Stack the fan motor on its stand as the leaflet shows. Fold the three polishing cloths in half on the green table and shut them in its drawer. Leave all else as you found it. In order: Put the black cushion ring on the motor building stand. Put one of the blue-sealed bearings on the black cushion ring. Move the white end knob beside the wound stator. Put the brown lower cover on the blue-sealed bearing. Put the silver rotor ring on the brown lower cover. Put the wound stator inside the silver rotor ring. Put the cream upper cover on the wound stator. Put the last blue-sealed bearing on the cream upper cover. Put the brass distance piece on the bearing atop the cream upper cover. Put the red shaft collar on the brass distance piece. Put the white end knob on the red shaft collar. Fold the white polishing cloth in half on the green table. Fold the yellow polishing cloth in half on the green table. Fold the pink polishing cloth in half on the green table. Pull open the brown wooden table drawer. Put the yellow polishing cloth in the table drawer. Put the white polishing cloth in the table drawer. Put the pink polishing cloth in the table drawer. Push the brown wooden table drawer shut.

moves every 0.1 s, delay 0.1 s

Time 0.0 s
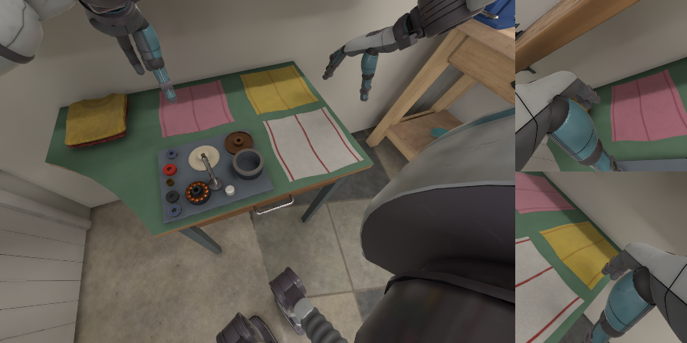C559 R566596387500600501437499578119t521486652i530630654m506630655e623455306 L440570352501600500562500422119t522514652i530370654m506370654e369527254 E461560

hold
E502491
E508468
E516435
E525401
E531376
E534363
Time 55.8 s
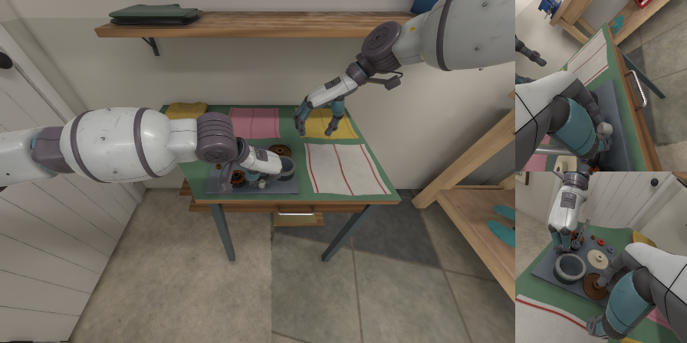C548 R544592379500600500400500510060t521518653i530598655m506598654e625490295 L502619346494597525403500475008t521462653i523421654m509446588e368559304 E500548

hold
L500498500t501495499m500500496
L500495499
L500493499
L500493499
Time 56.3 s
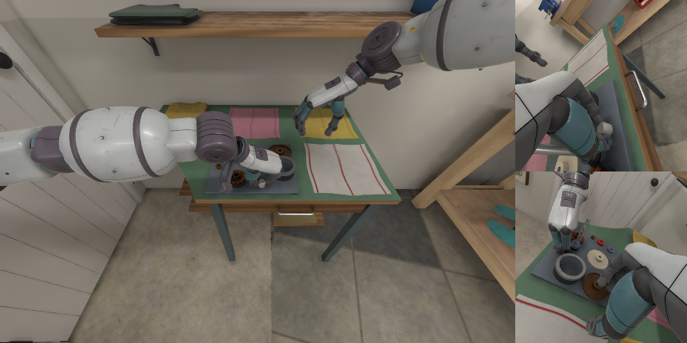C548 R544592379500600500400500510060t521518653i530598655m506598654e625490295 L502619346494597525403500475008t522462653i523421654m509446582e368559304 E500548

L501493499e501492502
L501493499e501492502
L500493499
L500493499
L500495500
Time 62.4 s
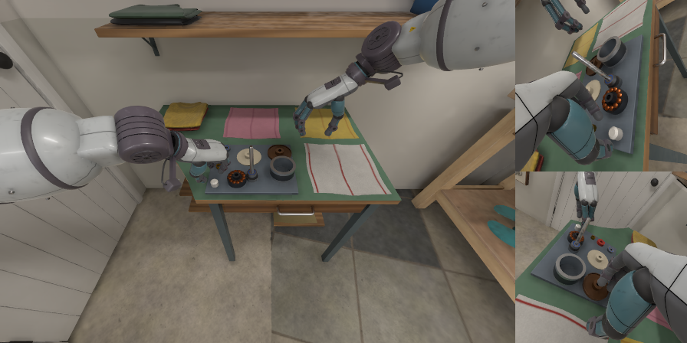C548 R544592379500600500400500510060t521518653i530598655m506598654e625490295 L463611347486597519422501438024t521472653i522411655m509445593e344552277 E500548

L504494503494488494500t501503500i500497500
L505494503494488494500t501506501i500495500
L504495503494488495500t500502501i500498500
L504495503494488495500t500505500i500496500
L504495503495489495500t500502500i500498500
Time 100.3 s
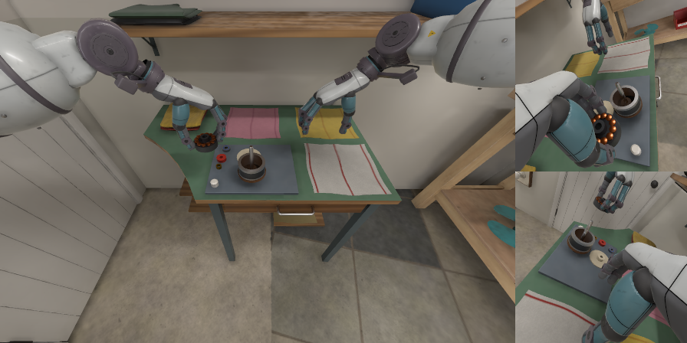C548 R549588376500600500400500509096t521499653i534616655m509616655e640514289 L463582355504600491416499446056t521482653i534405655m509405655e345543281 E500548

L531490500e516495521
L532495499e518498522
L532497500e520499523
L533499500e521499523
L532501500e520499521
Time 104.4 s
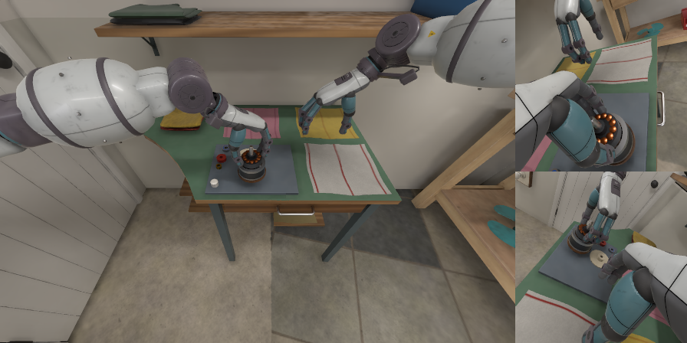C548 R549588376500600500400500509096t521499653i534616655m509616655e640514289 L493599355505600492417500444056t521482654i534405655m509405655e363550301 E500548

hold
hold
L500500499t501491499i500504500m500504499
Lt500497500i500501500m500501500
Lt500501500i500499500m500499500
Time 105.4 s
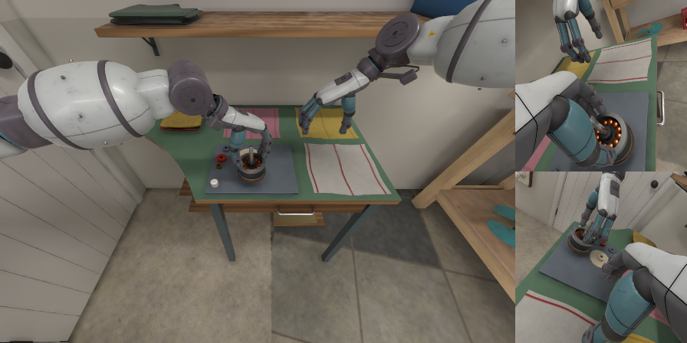C548 R549588376500600500400500509096t521499653i534616655m509616655e640514289 L493600355505600492417500444063t521484654i534401655m509401655e363551301 E500548

hold
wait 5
L500500501
hold
hold
hold
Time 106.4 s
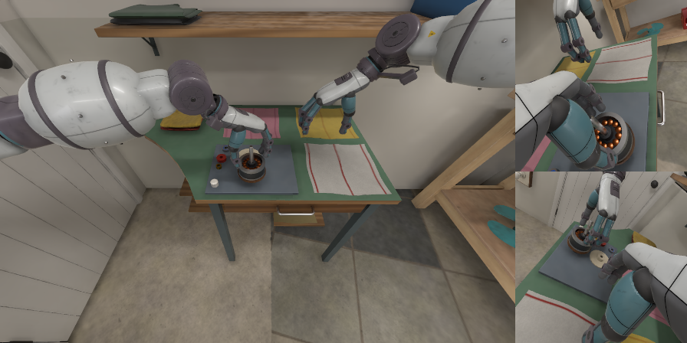C548 R549588376500600500400500509096t521499653i534616655m509616655e640514289 L493600355505600492417500444072t521488654i534396655m509396655e363551301 E500548

L500493500
L500485500
L500475500
L500469500e502483503
L500466502
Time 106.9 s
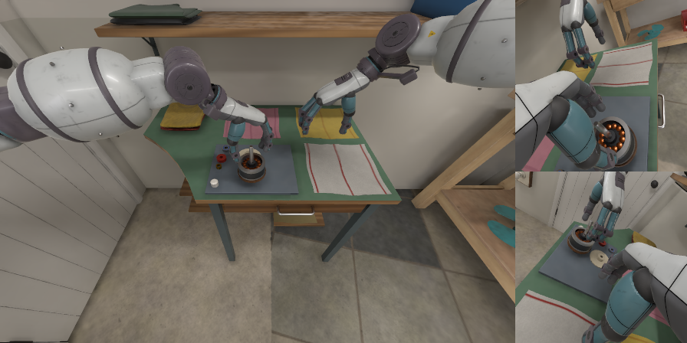C548 R549588376500600500400500509096t521499653i534616655m509616655e640514289 L493592355505600492417500444072t521488654i534396655m509396655e363549301 E500548

L500470505500501500500t500497500i500502500m500502500
L499481514501505501500t500498500i500501500m500501500
L497491523503510501500t500495500i500502500m500502500
L496499530503512501500t500499500
L495502533503513502500t500497500i500504500m500505500e513501511
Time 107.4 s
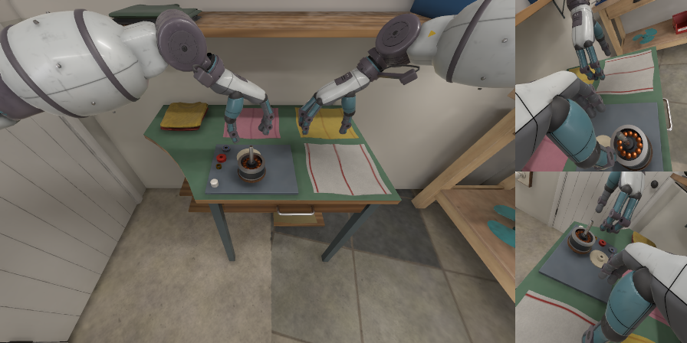C548 R549588376500600500400500509096t521499653i534616655m509616655e640514289 L492582362504600495412501452067t521485654i534398655m509398655e365543304 E500548

L495503533503514502500t500494500i500507500m500505500e513501511
L495503532504513502500t500491500i500510500m500506500e514503511
L496509527503511501500t500491500i500505500m500506500e512507509
L497515521502508501500t500497500i500505500m500506500
L499525511502504501500t500497500i500504500m500506500
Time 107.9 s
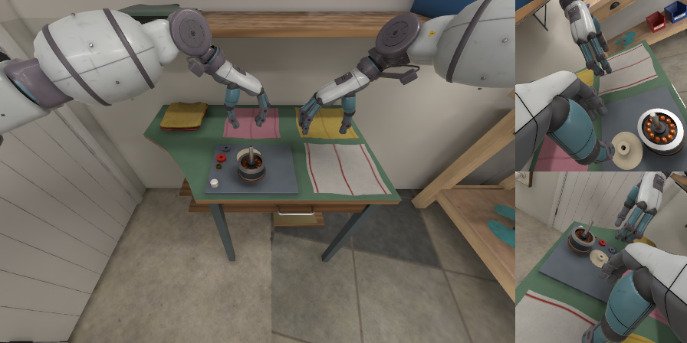C548 R549588376500600500400500509096t521499653i534616655m509616655e640514289 L490585378501600499404500473048t522475654i534407655m509406655e372545309 E500548

L500531504t500498499m500502499
L500534500t500499500i500501500m500501500
L499534499500500500500t500499500m500501500e499514497
L499535499e499513497
L500534500e499513497
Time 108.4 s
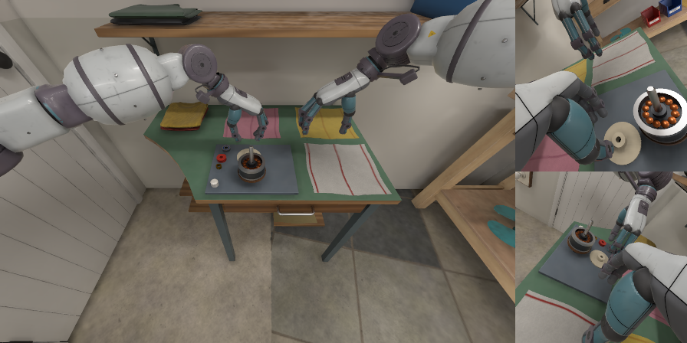C548 R549588376500600500400500509096t521499653i534616655m509616655e640514289 L490602380500600500403500475043t522474653i534411655m509410655e373553309 E500548

L500528500
L500519500
L500510500
hold
hold
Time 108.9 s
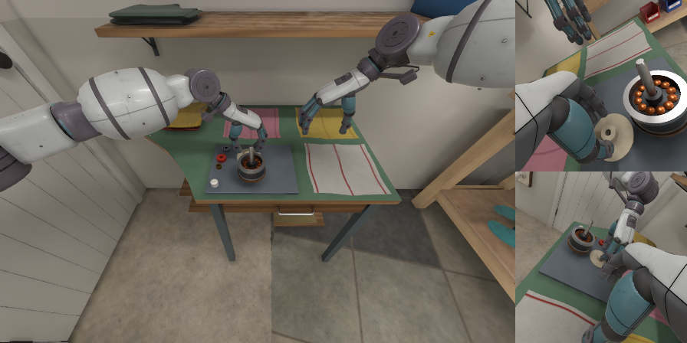C548 R549588376500600500400500509096t521499653i534616655m509616655e640514289 L490613380500600500403500475042t522473653i534411655m509411655e374559308 E500548

hold
L500502500
L500504500
L500507500
L500509500
L501511500
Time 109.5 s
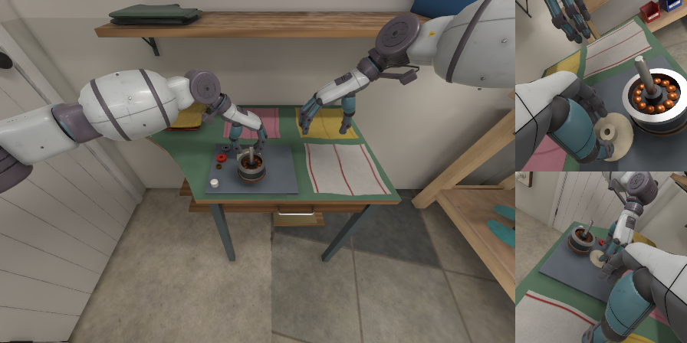C548 R549588376500600500400500509096t521499653i534616655m509616655e640514289 L490614380500600501403500475042t522473653i534411655m509411655e374559308 E500548

L501510500
L500508500
L500506500
hold
hold
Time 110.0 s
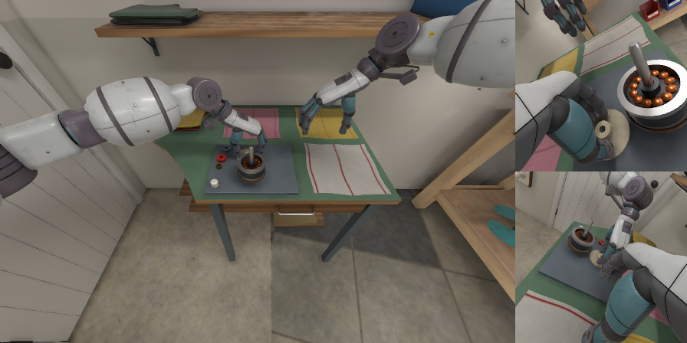C548 R549588376500600500400500509096t521499653i534616655m509616655e640514289 L490619380500600500403500475042t522473653i534411655m509411655e374562308 E500548

hold
Lt500498500i500502500m500502500
Lt500495500i500506500m500505500
Lm500505500
Lt500495500i500506500m500505500
Lt500496500i500506500m500505500
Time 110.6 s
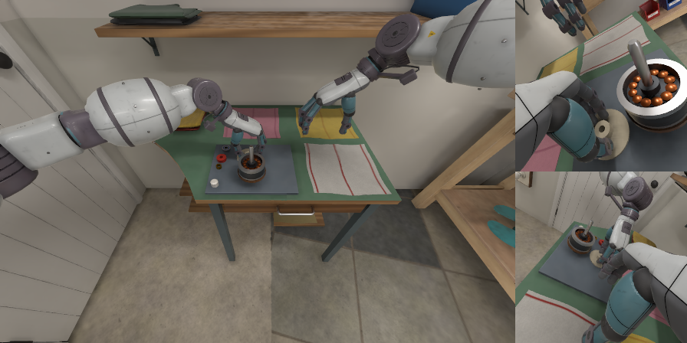C548 R549588376500600500400500509096t521499653i534616655m509616655e640514289 L490619380500600500403500475032t522469653i534416655m509416655e374562308 E500548

Lt500496500i500506500m500505500
Lt499496500i500506500m500505500
Lt499501500i500501500m500505500
Lt500497499i499503499m500501499
L500501500499500500500t501493498i499504498m500501498
Lt501492498m500501499
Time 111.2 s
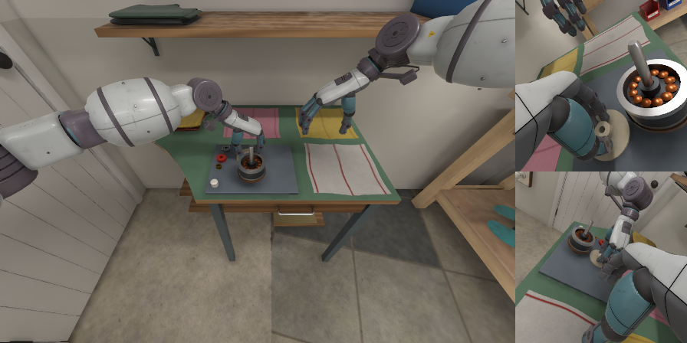C548 R549588376500600500400500509096t521499653i534616655m509616655e640514289 L490619380500600500403500475025t521467654i534422655m509422654e374562308 E500548

L500500500
hold
hold
L500496500
L500492501
L500490502
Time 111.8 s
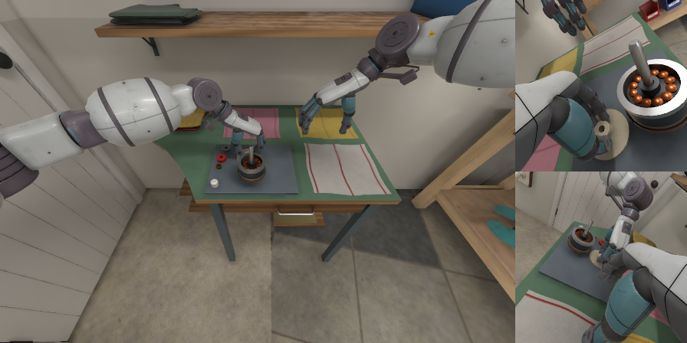C548 R549588376500600500400500509096t521499653i534616655m509616655e640514289 L490619380500600500403500475024t522465653i534421655m509421654e374562308 E500548

L500491501
L500491501e499493501
L500490501t501493499i499505499m500503499e499492501
L500490501t501492499m500504499
L500491501i499506499
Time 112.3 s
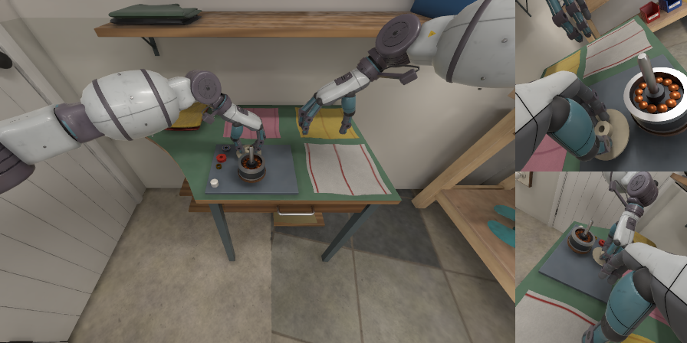C548 R549588376500600500400500509096t521499653i534616655m509616655e640514289 L490614381500600500403500475024t522465653i534421655m509421654e374559309 E500548

Lt501491498
L500498500
hold
hold
L500493500
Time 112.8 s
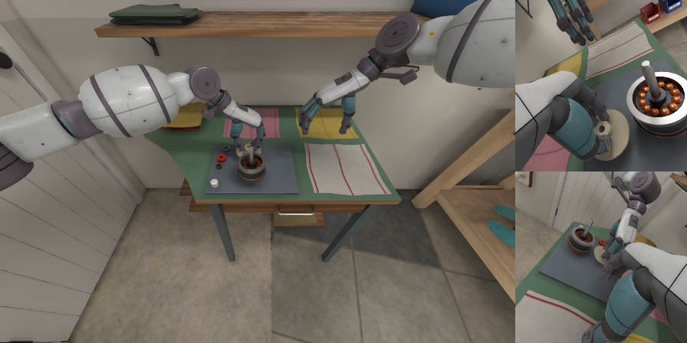C548 R549588376500600500400500509096t521499653i534616655m509616655e640514289 L490611381500600500403500475023t522465653i534421655m509422655e374558309 E500548

L500485500
L500476500
L500470499
L501467498e498483501
L500468496e498483501
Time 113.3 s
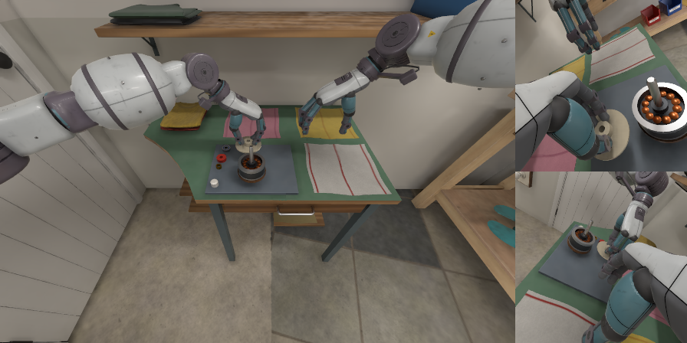C548 R549588376500600500400500509096t521499653i534616655m509616655e640514289 L490604381500600500403500475023t522465653i534421655m509422655e374555310 E500548

L500469493e497484500
L500469491e495486498
L500469491e497486499
L501471490500499500500e496486498
L503478484500496500500
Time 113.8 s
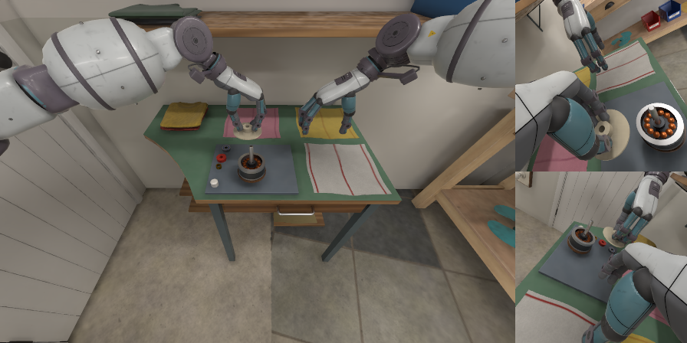C548 R549588376500600500400500509096t521499653i534616655m509616655e640514289 L490586377500600500403500475023t522465653i534421655m509422655e373546309 E500548

L504486478500492499500
L505494473500489499500
L505498470500487499500
L506502469500487499500e488493490
L505504471500489499500
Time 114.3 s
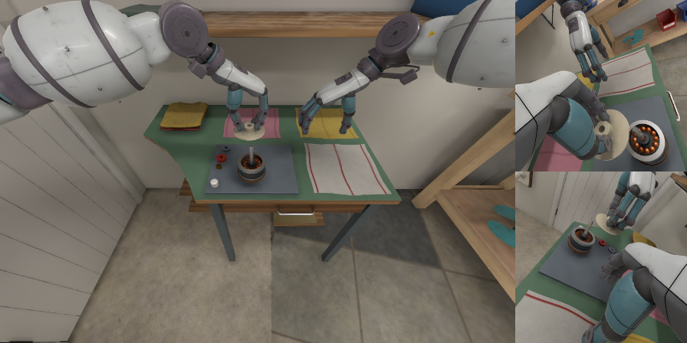C548 R549588376500600500400500509096t521499653i534616655m509616655e640514289 L492579365501600500408501460023t522465653i534421655m509422655e367542305 E500548

L504506477500494500500
L501506484500498500500
L500504492
hold
L500500500
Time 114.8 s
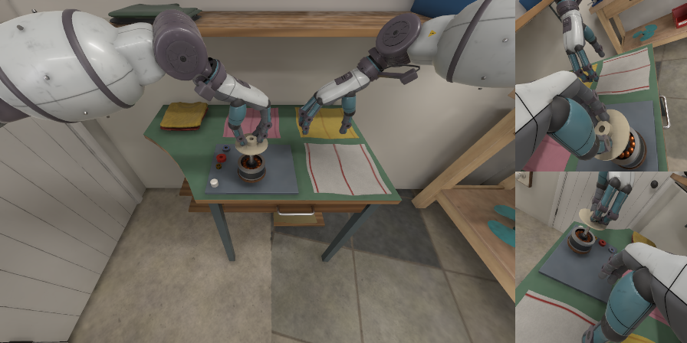C548 R549588376500600500400500509096t521499653i534616655m509616655e640514289 L493582355501600501413502451023t522465653i534421655m509422655e363541302 E500548

hold
hold
L499501500
L499503500
L499505499
L500506499
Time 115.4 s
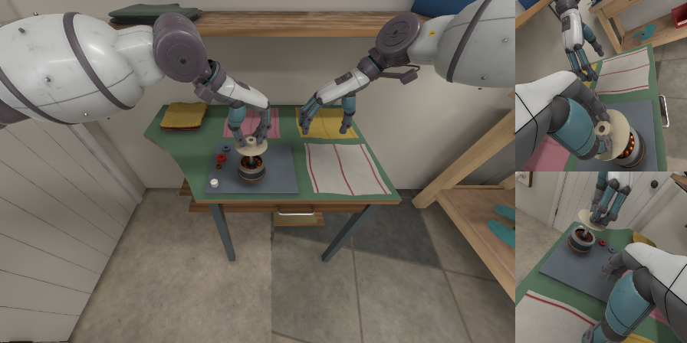C548 R549588376500600500400500509096t521499653i534616655m509616655e640514289 L493583355501600501413502451023t522465653i534421655m509422655e363542302 E500548

L500506500
L500506500
L500506500
L500506500
L500505500
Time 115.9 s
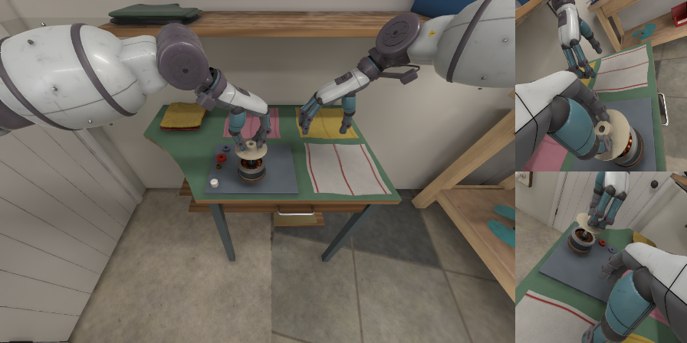C548 R549588376500600500400500509096t521499653i534616655m509616655e640514289 L493586355501600501413501451023t522465653i534421655m509422655e363544302 E500548

L500505500
L500506500
L500506500
hold
hold
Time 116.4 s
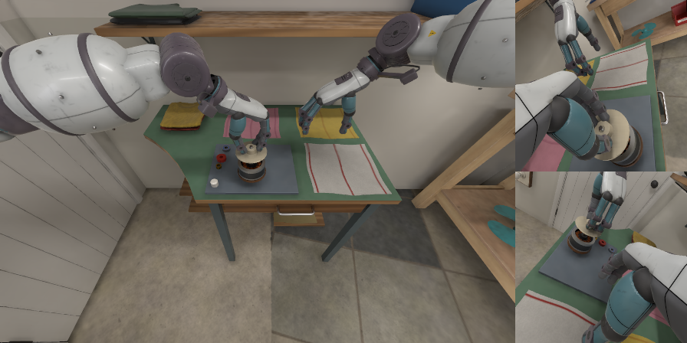C548 R549588376500600500400500509096t521499653i534616655m509616655e640514289 L493589355501600501413502451023t522465653i534421655m509422655e363545301 E500548

hold
L500502499
L500505500e501498500
L500508500
L500508500
L500511499
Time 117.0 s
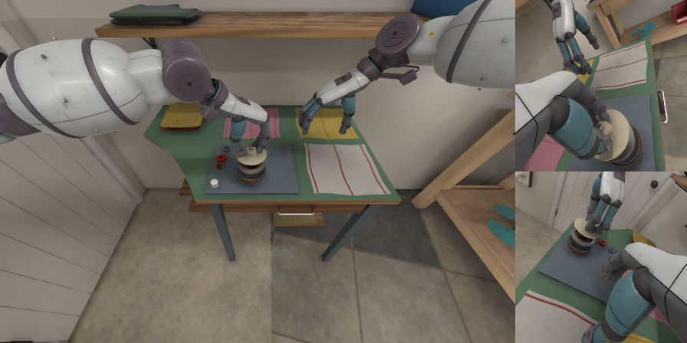C548 R549588376500600500400500509096t521499653i534616655m509616655e640514289 L493592355501600501413501451023t522465653i534421655m509422655e363546301 E500548

L500510500
L500511500
L500510500
L500508500
L500505500
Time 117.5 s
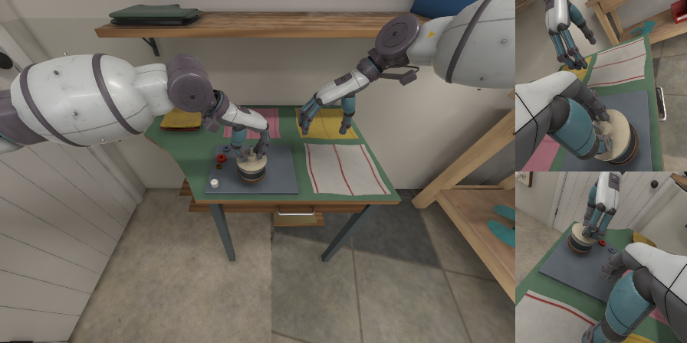C548 R549588376500600500400500509096t521499653i534616655m509616655e640514289 L493598355501600501413501451023t522465653i534421655m509422655e363549301 E500548

L500503500
Lt500492498m500504498
L500500500499499500500
hold
hold
